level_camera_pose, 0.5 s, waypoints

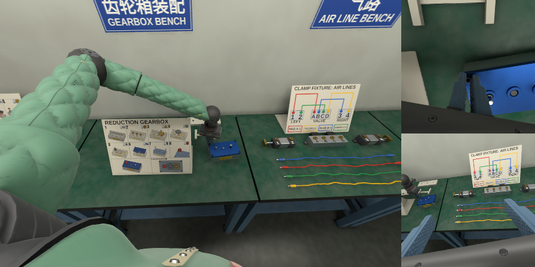R 656 222 108, -17 50 85, 98 -1 20, 110. L 49 706 579, 0 100 -1, 97 0 -25, 8. Base. Head 16 47. Camera 1594, 0 73 68, 100 0 0
R664556277483550585598499520110 L512676395500600499597500475008 B500500500 E500500

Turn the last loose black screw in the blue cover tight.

L512676395500600500522500403000
